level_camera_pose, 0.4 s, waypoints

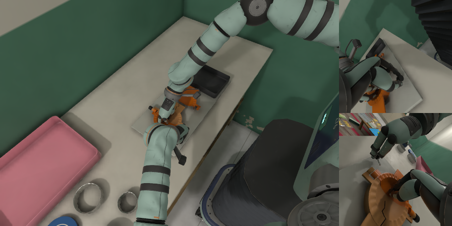R -31 649 381, -6 100 2, -59 -2 -80, 0, tips 11 35 104, 18 38 104, 3 41 104. L 22 640 295, -4 100 2, -58 -1 -82, 3, tips 10 -29 103, 17 -50 105, 5 -38 52. Base. Camera 678, -2 84 54, 100 3 0
R492662345494600502441498420000t500500500i500500500m500500500 L505660324496600502442499418003t500500500i500500500m500500500 B500500500

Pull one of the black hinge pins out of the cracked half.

R492666345495600502441498419000t503512496i499497498m500499499 L500663322501600498442499418000t505492498i497508498
